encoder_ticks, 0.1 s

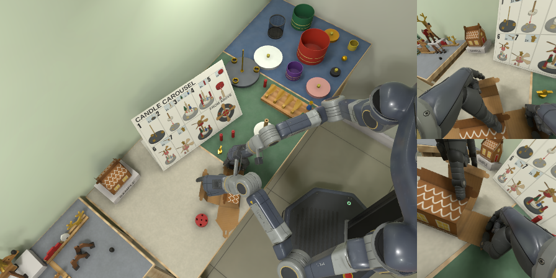R joints 53 35 -86 91 27 -52 43, 524 -98 -4, 1 35 -94, 100 0 1, 0, tips 18 36 105, 18 58 107, 7 44 73, -10 40 64, -22 39 59. L joints 12 45 -58 80 12 -69 69, 600 -10 84, 11 -33 -94, -97 -23 -4, 82, tips 14 23 119, 15 -106 124, 6 -44 74, -10 -40 66, -21 -39 59. Torso joints 497. Base. Camera 469 409 1363, 13 -41 -90, -98 -18 -5
2655,2443,1073,3081,2354,1459,2534,0,18,36,105,18,58,107,7,44,73,-10,40,64,-22,39,59,2180,2560,1389,2956,2181,1262,2833,82,14,23,119,15,-106,124,6,-44,74,-10,-40,66,-21,-39,59,497,0,0,2048

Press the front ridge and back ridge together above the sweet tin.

2655,2441,1072,3076,2354,1460,2534,3,17,35,106,18,59,108,7,44,73,-10,40,64,-21,39,59,2180,2560,1389,2956,2179,1262,2834,78,14,25,118,15,-106,124,6,-44,74,-10,-40,66,-21,-39,59,496,0,0,2048
